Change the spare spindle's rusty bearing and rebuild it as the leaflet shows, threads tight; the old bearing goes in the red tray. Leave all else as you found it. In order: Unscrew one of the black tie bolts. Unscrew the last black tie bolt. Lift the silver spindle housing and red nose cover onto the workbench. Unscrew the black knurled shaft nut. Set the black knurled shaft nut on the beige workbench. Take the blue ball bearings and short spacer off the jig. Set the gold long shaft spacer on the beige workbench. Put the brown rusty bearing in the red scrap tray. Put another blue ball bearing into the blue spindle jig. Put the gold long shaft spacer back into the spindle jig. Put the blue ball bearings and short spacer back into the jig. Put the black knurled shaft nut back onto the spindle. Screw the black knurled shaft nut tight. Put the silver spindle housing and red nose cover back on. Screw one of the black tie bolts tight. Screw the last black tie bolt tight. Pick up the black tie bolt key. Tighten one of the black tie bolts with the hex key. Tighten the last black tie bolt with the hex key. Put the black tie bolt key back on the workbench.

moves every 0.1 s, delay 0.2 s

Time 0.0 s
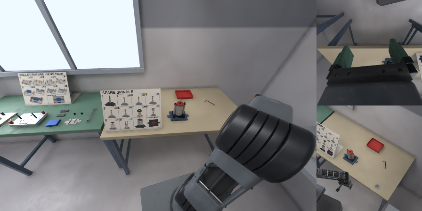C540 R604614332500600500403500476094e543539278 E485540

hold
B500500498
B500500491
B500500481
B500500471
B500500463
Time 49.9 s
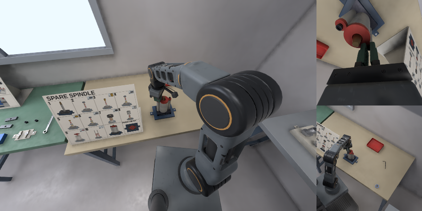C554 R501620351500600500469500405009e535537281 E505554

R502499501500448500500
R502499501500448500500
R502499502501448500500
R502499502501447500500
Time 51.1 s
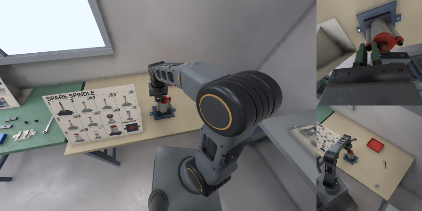C554 R501620351500600500600500502015e535537281 E505554

R500500500500552500500
R500500500500552500500
R500500500500553500500
R500500500500553500500
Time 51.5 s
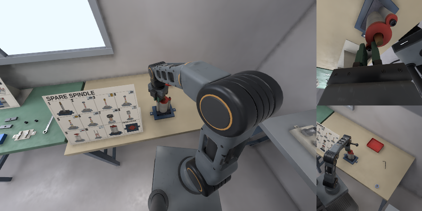C554 R501620351500600500574500432015e535537281 E505554

R500500500500552500500
R500500500500552500500
R500500500500553500500
R500500500500552500500
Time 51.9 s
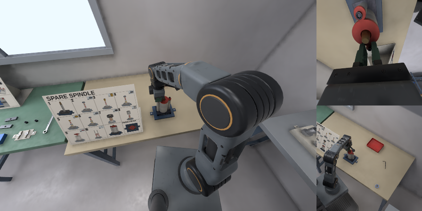C554 R501620351500600500505500400015e535537281 E505554

R500500500500552500500
R500500500500552500500
R500500500500553500500
R500500500500552500500
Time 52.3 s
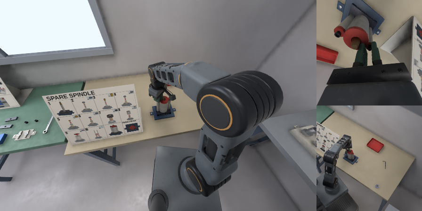C554 R501620351500600500434500425015e535537281 E505554

R500500500500551500500
R500500500500553500500
R500500500500552500500
R500500500500552500485
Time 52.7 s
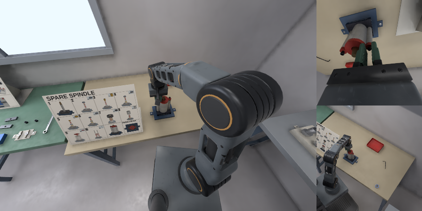C554 R501620351500600500400500493015e535537281 E505554

R500500500500552500500
R500500500500548500500
R500499500500531500500
hold
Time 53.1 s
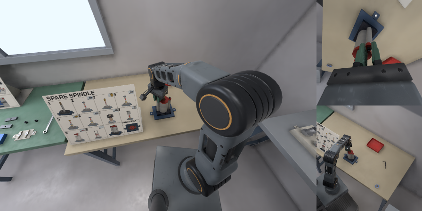C554 R501620351500600500424500564015e535537281 E505554

hold
hold
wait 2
R500499501500478500500
R500499501500457501500
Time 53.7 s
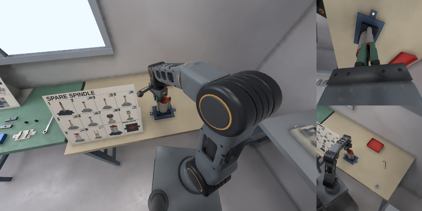C554 R501620351500600500437500577009e535537281 E505554

R500499501500448501500
R500499501500447500500
R500499500500448500500
R500499500500448500500
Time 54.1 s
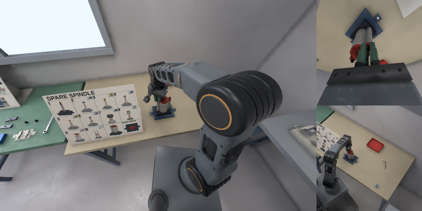C554 R501620351500600500404500528009e535537281 E505554

R501499500500448500500
R501499500500447500500
R501499500500448500500
R501499500500448500500
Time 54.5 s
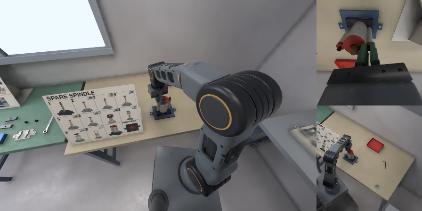C554 R501620351500600500412500453009e535537281 E505554

R501499501500448500500
R501499501500448500500
R501499501500448500500
R501499501500448500500
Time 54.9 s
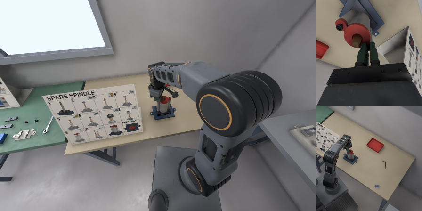C554 R501620351500600500470500405009e535537281 E505554

R501499501500448500500
R501499501500448500500
R501499502500448500500
R501499502500448500500
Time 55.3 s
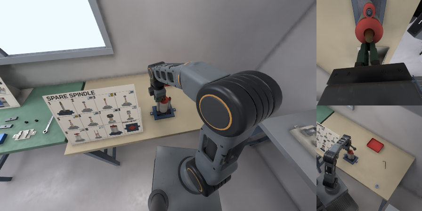C554 R501620351500600500545500411009e535537281 E505554

R501499502500448500500
R501499502501448500510
R501499502501448501507
R501499502500455501500
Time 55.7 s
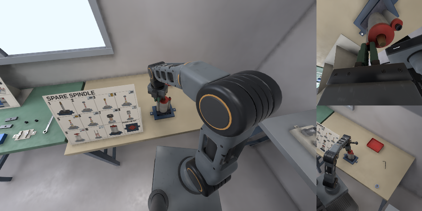C554 R501620351500600499595499468009e535537281 E505554

R501499502500491500500
R501499502501530500500
R500500500501549500500
R500501500500552500500
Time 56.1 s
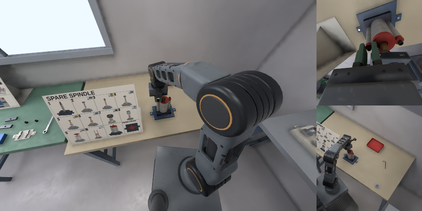C554 R501620351500600500600500502016e535537281 E505554

R500501500500552500500
R500500500500552500500
R500499500500552500500
R500500500500553500500
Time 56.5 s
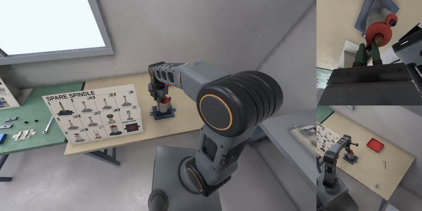C554 R502620351500600500573500432016e535537281 E505554

R500500500500552500500
R500500500500552500500
R500500500500552500500
R500500500500552500500
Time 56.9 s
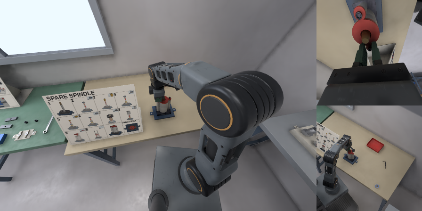C554 R501620351500600500505500400016e535537281 E505554

R500500500500552500500
R500500500500552500500
R500500500500552500500
R500500500500552500500
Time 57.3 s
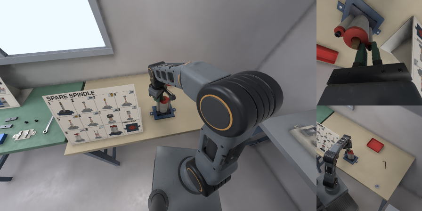C554 R501620351500600500433500426016e535537281 E505554

R500500500500552500500
R500500500500552500500
R500500500500552500500
R500500500500551500485
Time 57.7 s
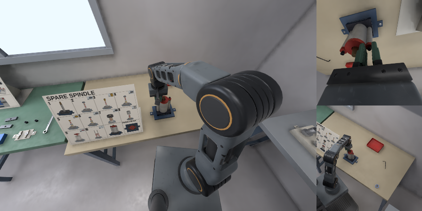C554 R501620351500600500400500494016e535537281 E505554

R500500500500552500500
R501500500500549500500
R501500500500531500500
hold
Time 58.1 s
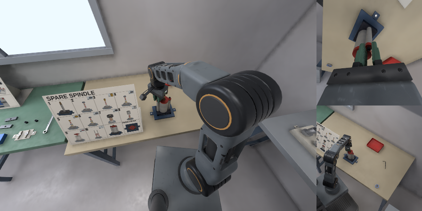C554 R501620351500600500423500564011e535537281 E505554

hold
hold
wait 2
R500500501500479500500
R500500501500457500500
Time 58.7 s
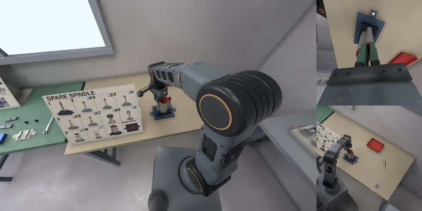C554 R502620351500600500436500577009e535537281 E505554

R500500500500449500500
R500500500500448501500
R500500500500448501500
R500500500500447500500
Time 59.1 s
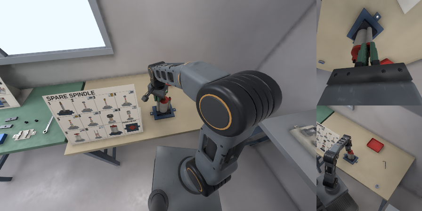C554 R502620351500600500407500537009e535537281 E505554

R501500500500448500500
R501500500500448500500
R501500500500449500500
R501500500500448500500
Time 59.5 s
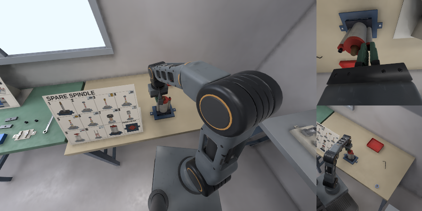C554 R501620351500600500408500462009e535537281 E505554

R501500500500448500500
R502500501500448500500
R502500501500449500500
R502500501501449499500
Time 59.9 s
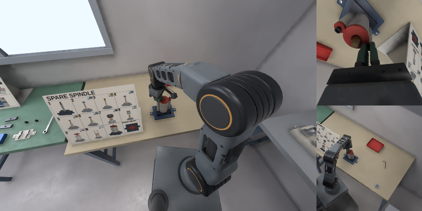C554 R501620351500600500461500408009e535537281 E505554

R502500501501448499500
R502500501500448500500
R502500502500448500500
R501499502500447500500
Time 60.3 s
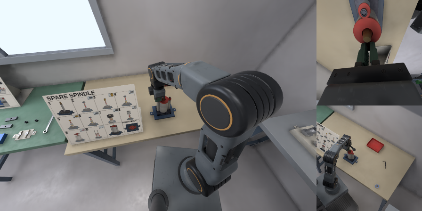C554 R501620351500600500536500407009e535537281 E505554

R501500502501448500500
R501500502501448500510
R501500502501448500507
R501500503501455500500
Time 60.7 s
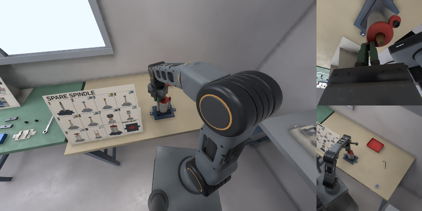C554 R501620351500600499591500459009e535537281 E505554

R501500503501491500500
R500500501500529500500
R500499500500549500500
R500500500500552500500
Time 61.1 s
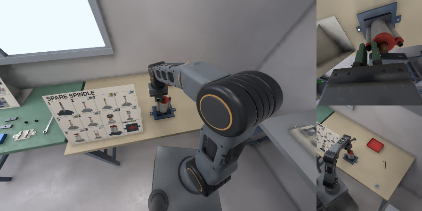C554 R501620351500600500599500513015e535537281 E505554

R500500500500552500500
R500500500500552500500
R500500500500552500500
R500500500500552500500
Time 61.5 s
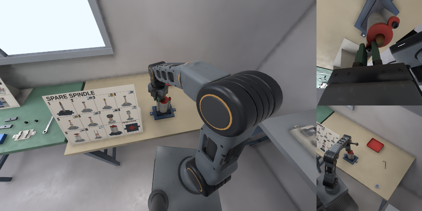C554 R501620351500600500585500447016e535537281 E505554

R500500500500552500500
R500500500500552500500
R500500500500551500500
R500500500500552500500
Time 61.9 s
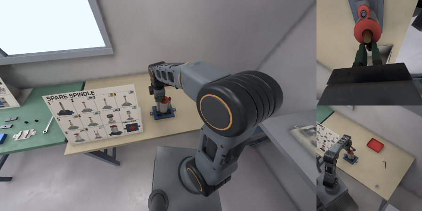C554 R501620351500600500513500401016e535537281 E505554

R500500500500552500500
R500500500500552500500
R500500500500552500500
R500500500500552500500
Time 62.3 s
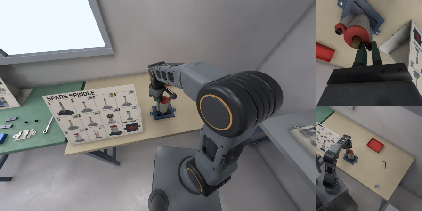C554 R501620351500600500440500420016e535537281 E505554

R500500500500552500500
R500500500500553500500
R500500500500552500500
R500500500500551500485
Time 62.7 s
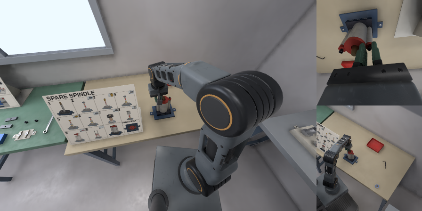C554 R501620351500600500403500475016e535537281 E505554

R501500500500552500500
R501500500500548500500
R500499500500531500500
hold
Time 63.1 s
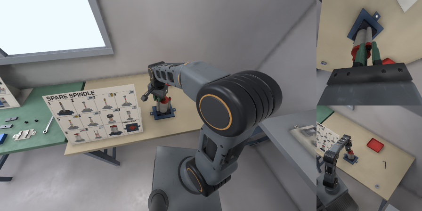C554 R501620351500600500418500558011e535537281 E505554

hold
hold
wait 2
R499499500500479500500
R499499500500457501500
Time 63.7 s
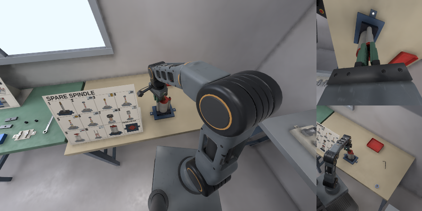C554 R502620351500600500437500578009e535537281 E505554

R499499500500448501500
R500499500500447500500
R500499500500447500500
R500499500500448500500
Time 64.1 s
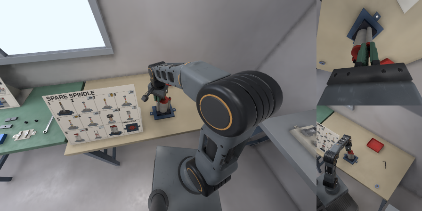C554 R501620351500600500412500548009e535537281 E505554

R501499500500448500500
R501499500500448500500
R501499500500447500500
R501499500500448500500
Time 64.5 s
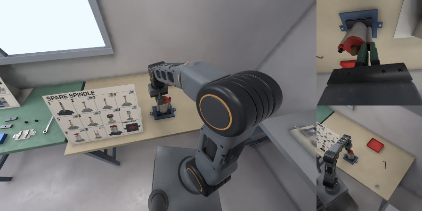C554 R501620351500600500407500463009e535537281 E505554

R502499500500449500500
R502499500500448500500
R502499501500448499500
R502499501500448499500
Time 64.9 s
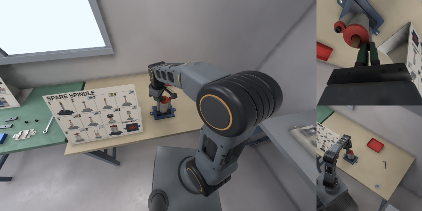C554 R501620351500600500461500408009e535537281 E505554

R502499501500449500500
R502499502500448500500
R502499502501448500500
R502499502501448500500
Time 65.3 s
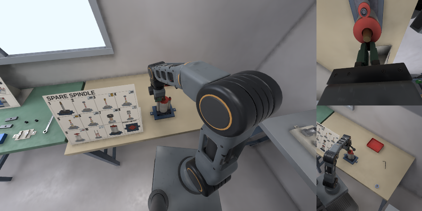C554 R501620351500600499536500407009e535537281 E505554

R502499502501448500500
R502499503501448500510
R501499503501448500506
R501499503501455500500
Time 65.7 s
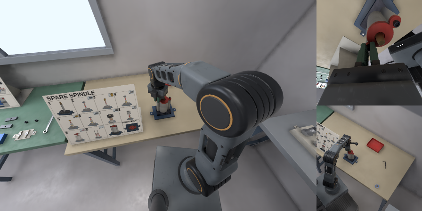C554 R501620351500600500591500459009e535536281 E505554

R501500502500492500500
R500500500500530500500
R500500500500548500500
R500500500500552500500
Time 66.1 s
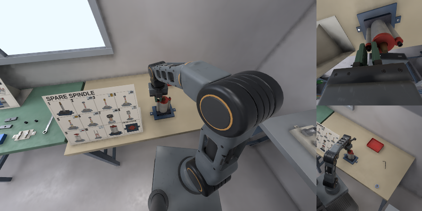C554 R501620351500600500600500509015e535537281 E505554

R500500500500553500500
R500500500500552500500
R500500500500552500500
R500500500500552500500
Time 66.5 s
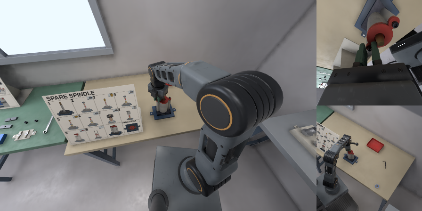C554 R501620351500600500579500439015e535537281 E505554

R500500500500552500500
R500500500500552500500
R500500500500552500500
R500500500500552500500
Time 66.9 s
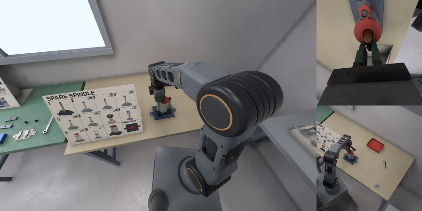C554 R501620351500600500514500401015e535537281 E505554

R500500500500552500500
R500500500500552500500
R500500500500552500500
R500500500500552500500
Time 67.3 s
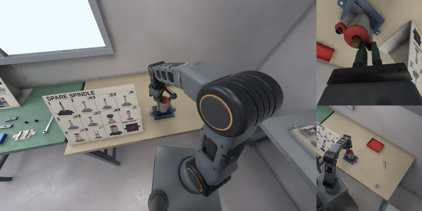C554 R501620351500600500449500414015e535537281 E505554

R501500500500553500500
R501500500500552500500
R500500500500552500500
R500500500500552500485
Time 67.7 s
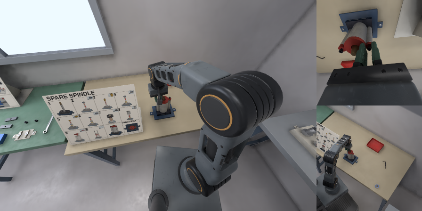C554 R501620351500600500401500484015e535537281 E505554

R500500500500552500500
R500500500500549500500
R500500500500531500500
hold
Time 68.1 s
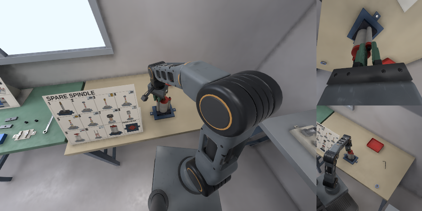C554 R502620351500600500418500557015e535537281 E505554

hold
hold
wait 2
R499500500500478501500
R499500500500457501500
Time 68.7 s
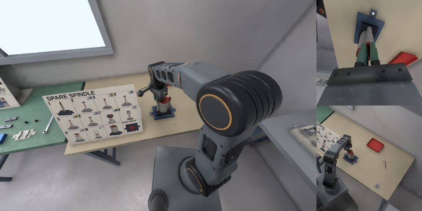C554 R502620351500600500437500578009e535537281 E505554

R500500500500449500500
R500500500500447500500
R500500500500447500500
R500500500500448500500
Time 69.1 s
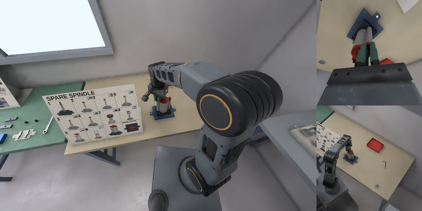C554 R501620351500600500412500547009e535537281 E505554

R501500500500448500500
R501500500500448500500
R501500500500448500500
R501500500500449500500
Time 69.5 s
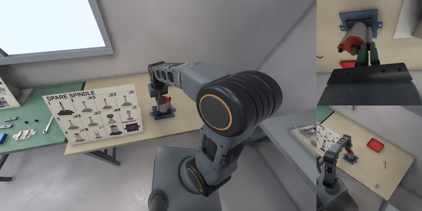C554 R501620351500600500408500462009e535537281 E505554

R502500500500448500500
R502500500500448500500
R502500501500448500500
R502500501500448499500
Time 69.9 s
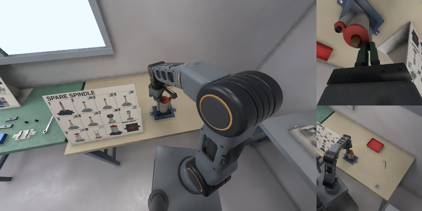C554 R501620351500600500461500408009e535536281 E505554

R502500501500448499500
R502500502500449500500
R502500502500448500500
R502500502501448500500
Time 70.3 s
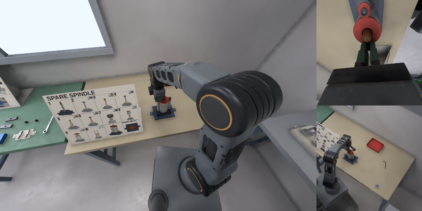C554 R501620351500600500536500407009e535537281 E505554

R502500502501447500500
R501500502501447500510
R501500503501448500506
R501500503501456500500
